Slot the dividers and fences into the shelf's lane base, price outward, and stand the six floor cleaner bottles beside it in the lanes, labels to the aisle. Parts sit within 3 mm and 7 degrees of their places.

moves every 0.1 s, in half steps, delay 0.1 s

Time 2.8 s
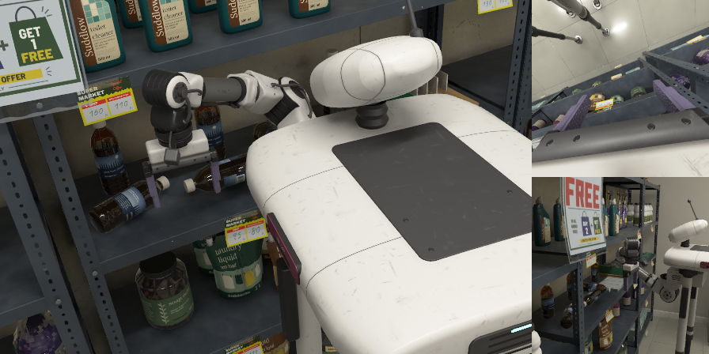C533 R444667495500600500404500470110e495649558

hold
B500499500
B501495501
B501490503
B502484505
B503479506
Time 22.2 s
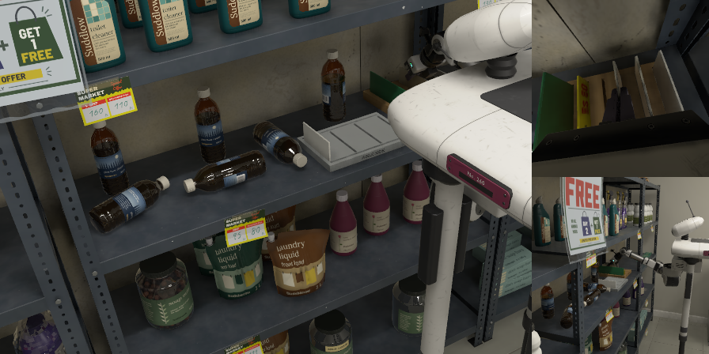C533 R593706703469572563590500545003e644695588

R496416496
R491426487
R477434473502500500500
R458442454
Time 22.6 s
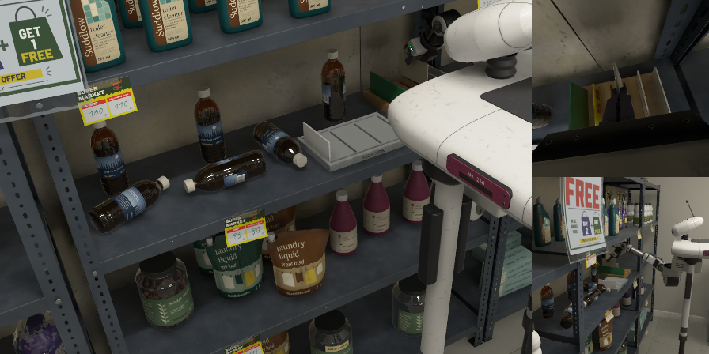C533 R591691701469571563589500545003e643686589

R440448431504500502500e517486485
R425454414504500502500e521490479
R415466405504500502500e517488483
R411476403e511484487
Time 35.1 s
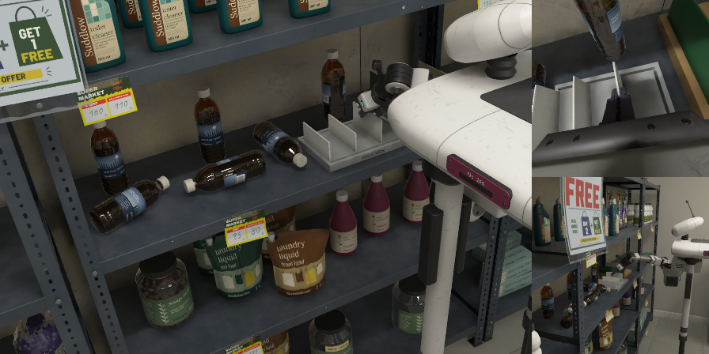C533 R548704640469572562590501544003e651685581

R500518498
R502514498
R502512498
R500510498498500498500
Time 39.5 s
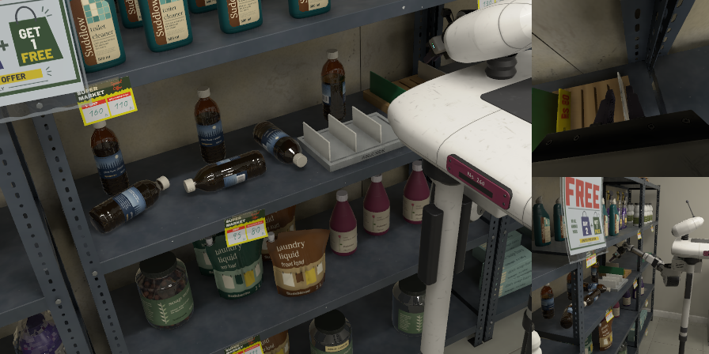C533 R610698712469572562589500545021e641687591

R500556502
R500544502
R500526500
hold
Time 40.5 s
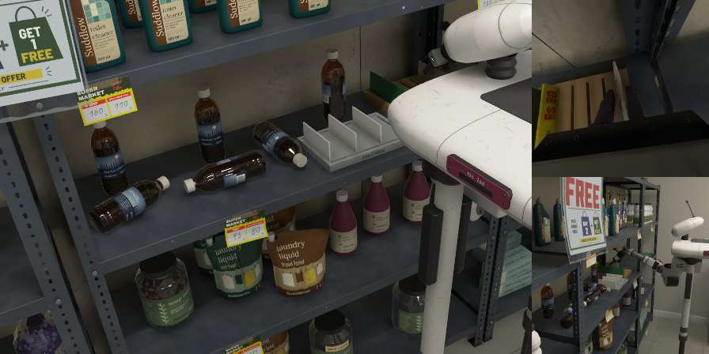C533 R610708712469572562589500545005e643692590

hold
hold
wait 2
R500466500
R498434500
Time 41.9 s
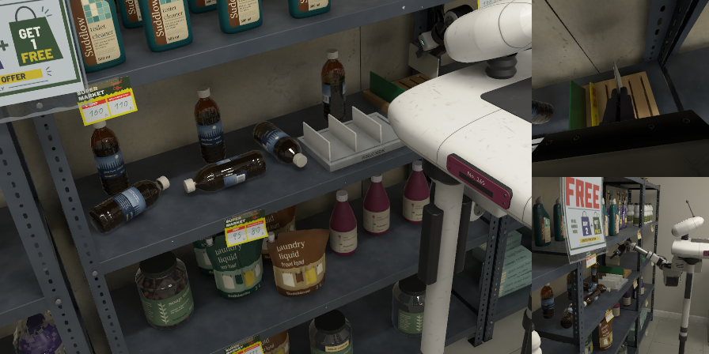C533 R595686693470567568591498542003e651685581

R420466395
R424468396
R429484400494498500500
R437502404492498500500
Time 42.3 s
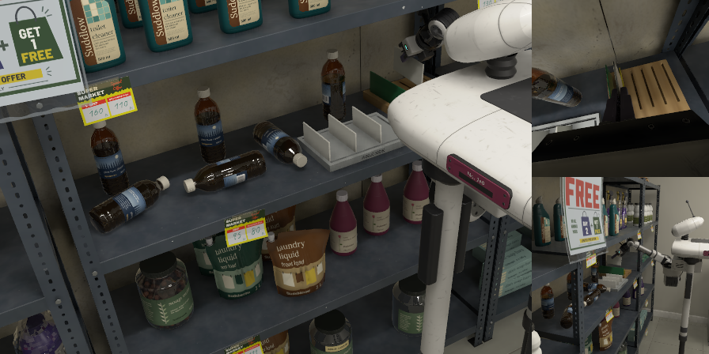C533 R580680672470567568591499542003e656681575

R441530409492496498500
R447550411492496498500
R454568423492496498500
R465574438
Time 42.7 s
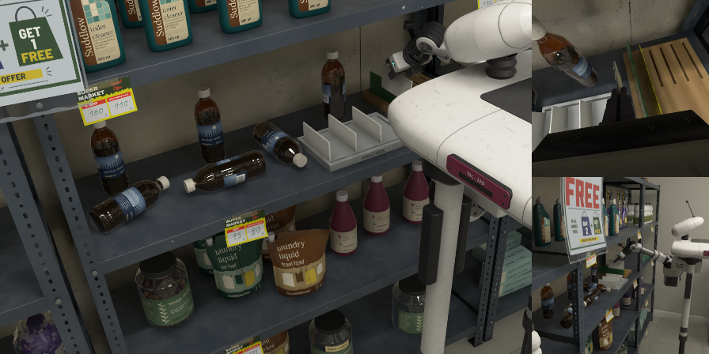C533 R570688654469570564590499544003e658682572

R478570461496498500500
R491560481
R496536494
R500514498498500500500
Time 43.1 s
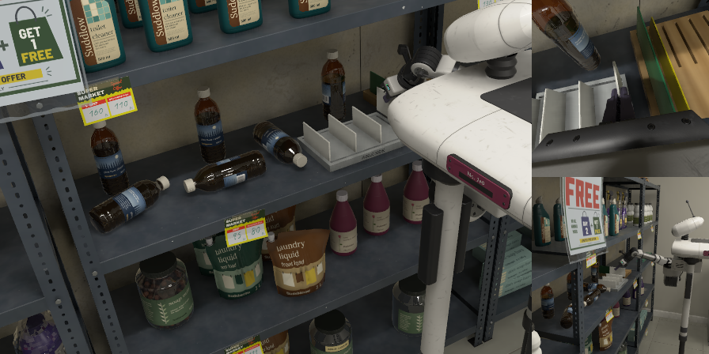C533 R567700649469571563590500544003e660688571

R500500500
hold
hold
hold
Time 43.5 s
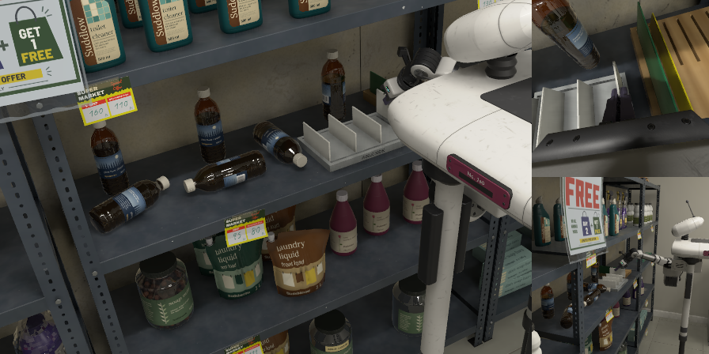C533 R567700649469572562590500544003e660687571

R500502500
R500508500
R500512500
R502512500
R502512498
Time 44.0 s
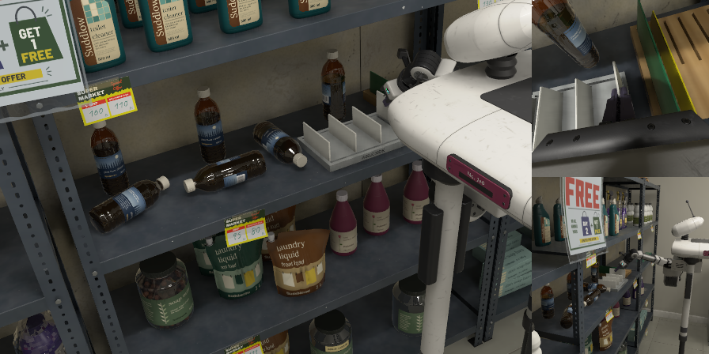C533 R567702649469572562590500544003e660688571

R500512498
R500512500
R500512502
R500512500
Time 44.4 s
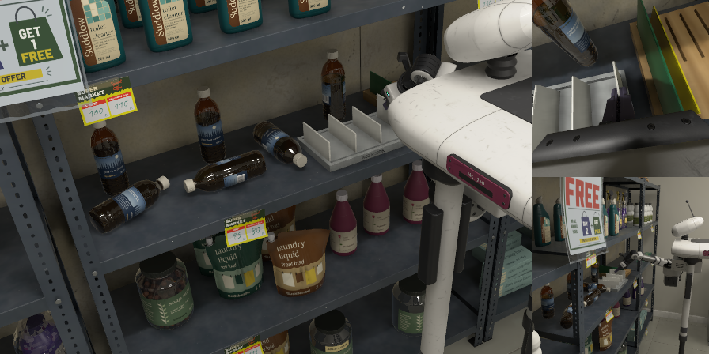C533 R567705649469572562590500544003e660690570

R500514500
R500512500
R500512500
R500512500
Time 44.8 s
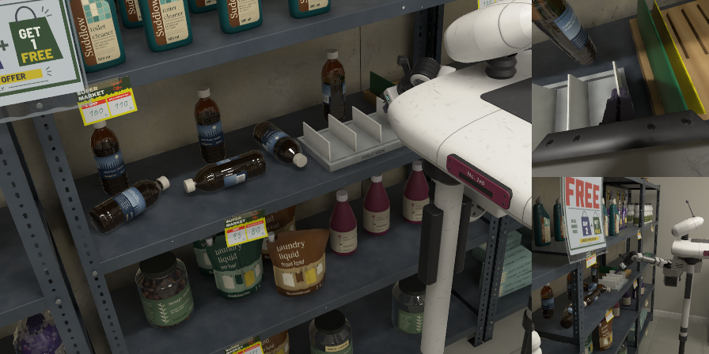C533 R567707649469572562590500544003e661691570

hold
hold
hold
R500502500500500500518
hold
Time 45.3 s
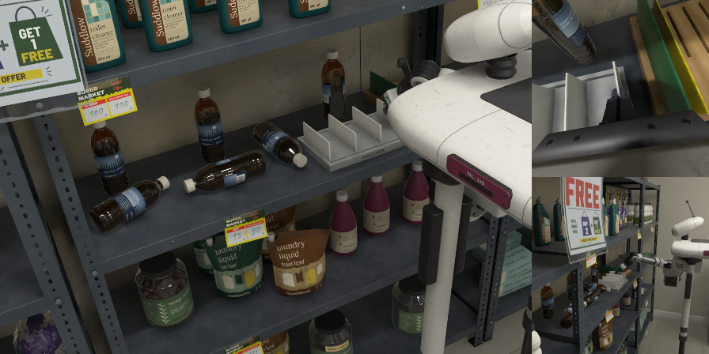C533 R567708649469572563590500544003e661692570

hold
R500500500
hold
hold
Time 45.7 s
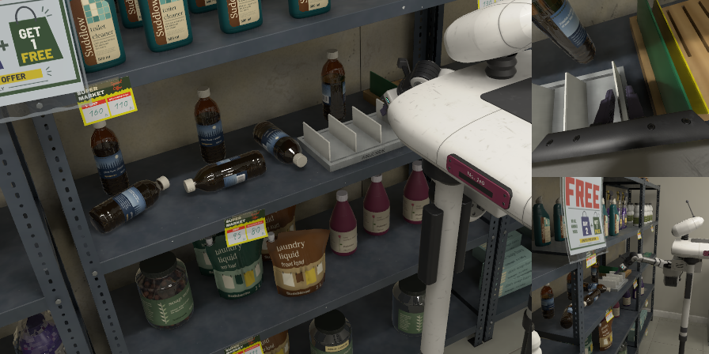C533 R567708649469572562590500544021e661692570

hold
hold
R500468500
R502436500
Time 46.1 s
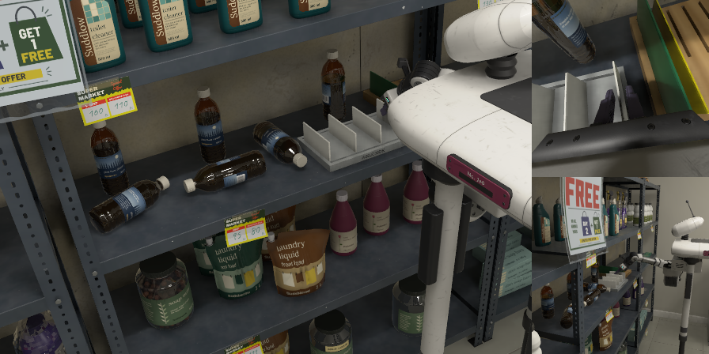C533 R567707649469572562590500544021e661691570

R510430507
R521446515502500500500
R544460530506498502500
R566466544508498504500
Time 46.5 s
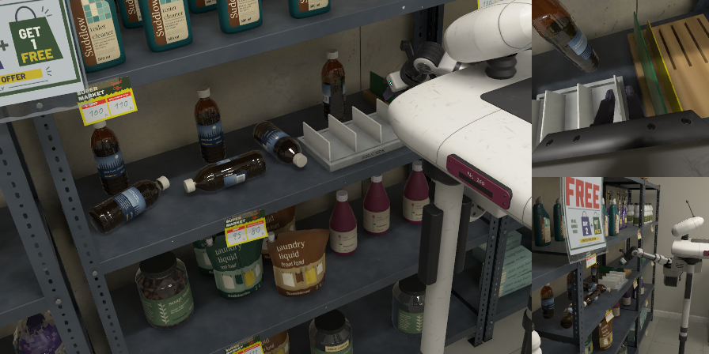C533 R571694652468570563589500545021e661686570

R570480546508500504500
R556492539508500502500
R533500522
R514502509
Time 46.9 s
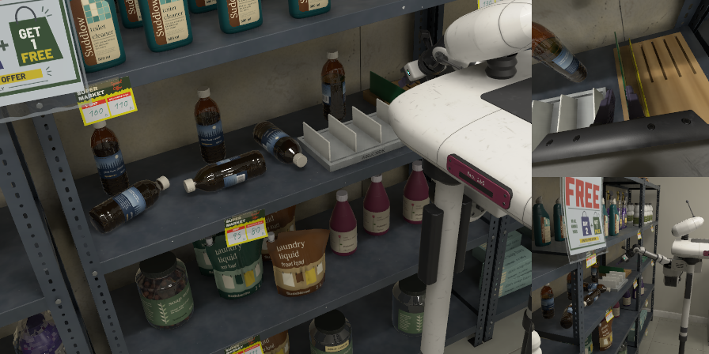C533 R582692660467567566589500545021e663690566

hold
hold
hold
R500522498500500502500
R502544498
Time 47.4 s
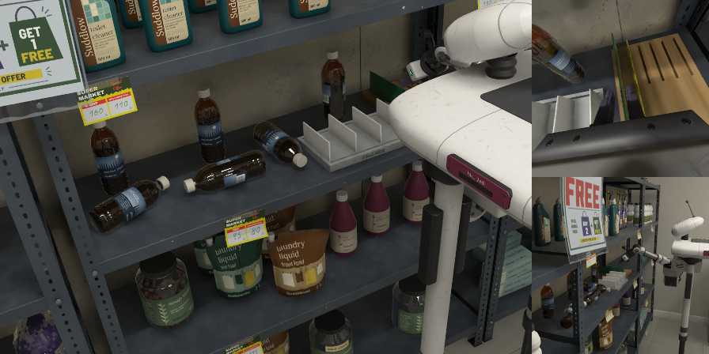C533 R583692660467567567589500545021e664691565

R502554500
R502546500
R500528498
hold
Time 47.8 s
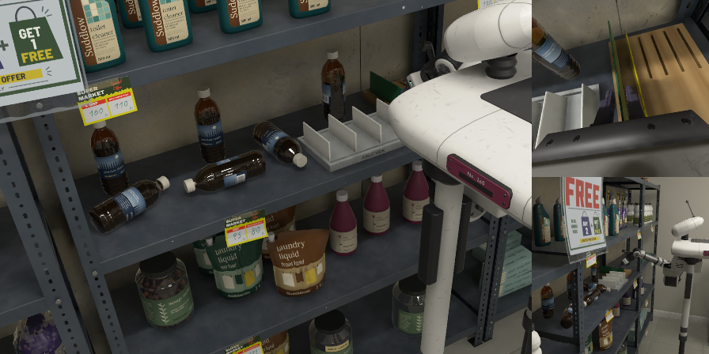C533 R583702659466566567589501545021e665697563

hold
hold
R500500500500500500479
hold
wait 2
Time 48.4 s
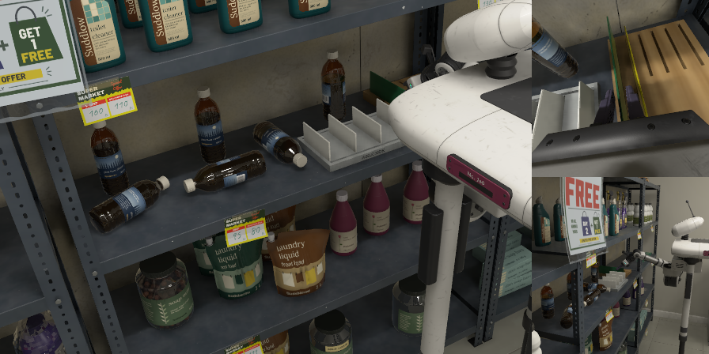C533 R583702659466566567589500545018e665697563

hold
hold
hold
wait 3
R500468502
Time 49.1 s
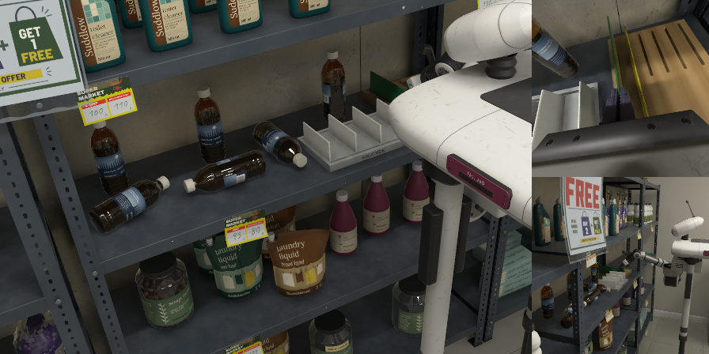C533 R583702659466566567589501545003e665697563

R500436500
R501424490500496498500
R503434478502488498500
R505440454502476498500
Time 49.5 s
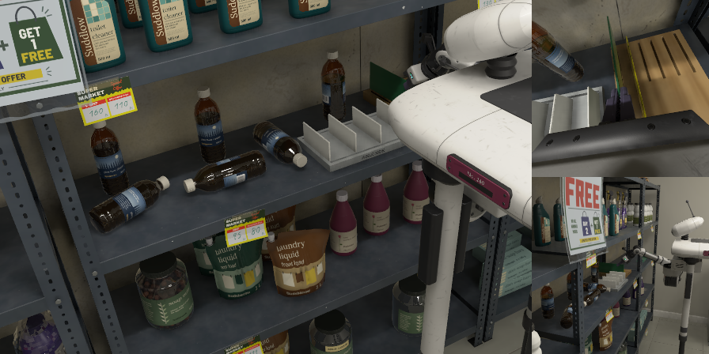C533 R583691658465567566589500546003e664690564

R506442432502464498500
R496450418502452498500
R489460415502446498500
R474474428502446498500
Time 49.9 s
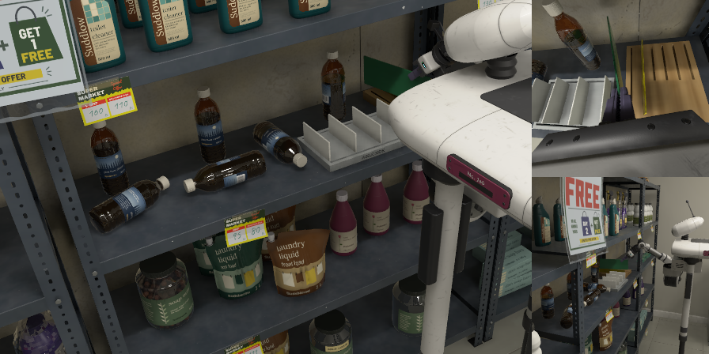C533 R583680644450567555573498568003e667692559

R463484446502450498500
R446494469502452498500
R433500488502452500500
R419504512502450502500
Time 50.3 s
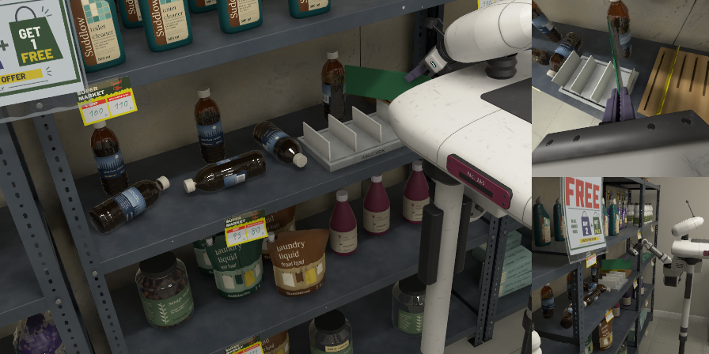C533 R575677635435567536545496589003e663694566

R412506529500446504500
R415504545500444504500
R425502556500442504500
R437498561500444504500
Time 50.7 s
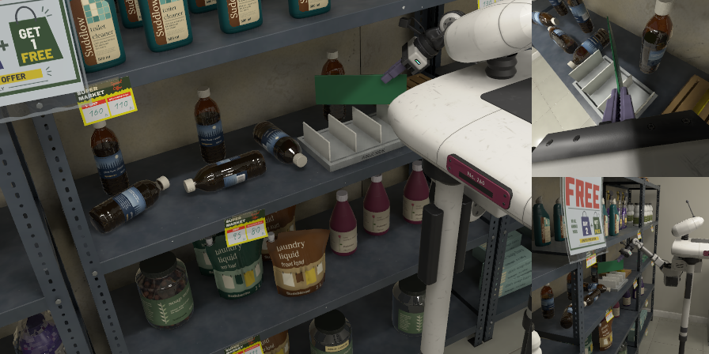C533 R558678641425566508508497600003e647694586

R444496565498444502500
R455498562498448498500
R463502554498454498500
R476514537498468498500
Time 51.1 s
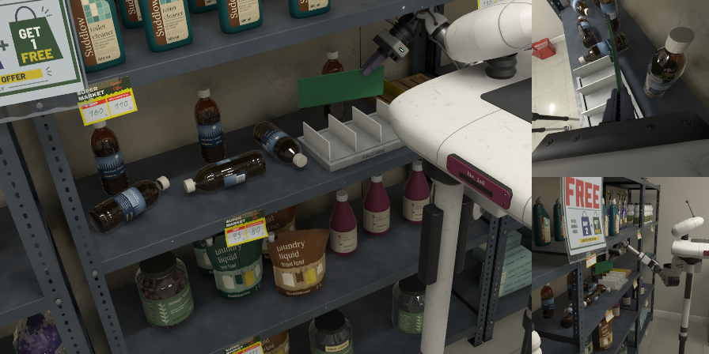C533 R547678654428566477469499595003e624687601

R489526521500480498500e457482518
R500548506502490498500e500504502
R506566494e527532491
R507572490e533546490
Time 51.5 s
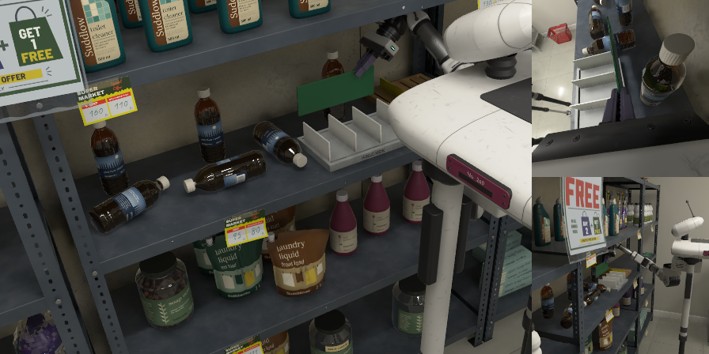C533 R545685657433567468456499590003e621687603

R507562490
R504536494
hold
hold
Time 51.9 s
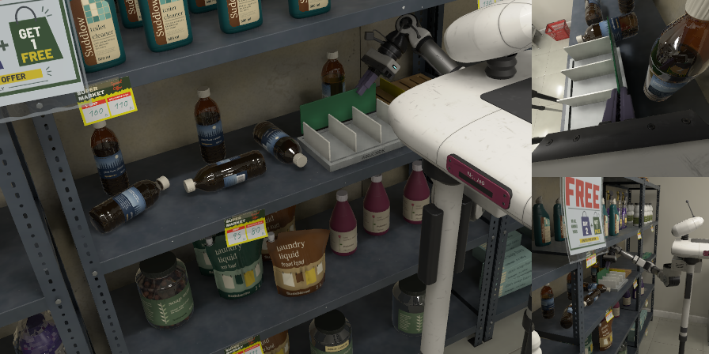C533 R546696656433567468456499590003e624693601

hold
hold
R500502498498500502500
R502506498
R502510498498500504500
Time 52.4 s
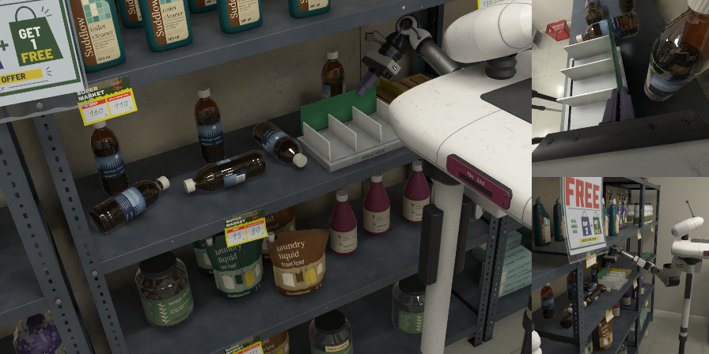C533 R546696655432566467456500590003e625694601

R502510498498500504500
R502510498
R502510500
R502512500
